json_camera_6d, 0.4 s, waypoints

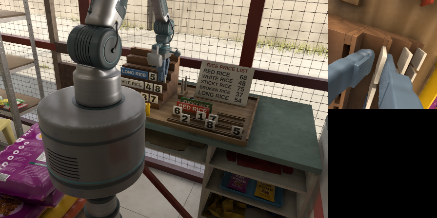R -12 -154 1312, -5 89 45, -39 39 -83, 14. Base. Camera 594, 5 -89 -45
{"arm": {"position": [-0.012, -0.154, 1.312], "rotation": [0.918, 0.219, -0.331, -0.394, 0.393, -0.831], "gripper": 0.014}, "base": [0.000, 0.000, 0.000]}

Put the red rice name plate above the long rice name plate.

{"arm": {"position": [-0.001, -0.183, 1.284], "rotation": [0.919, 0.213, -0.332, -0.392, 0.405, -0.826], "gripper": 0.014}, "base": [0.001, 0.000, 0.000]}
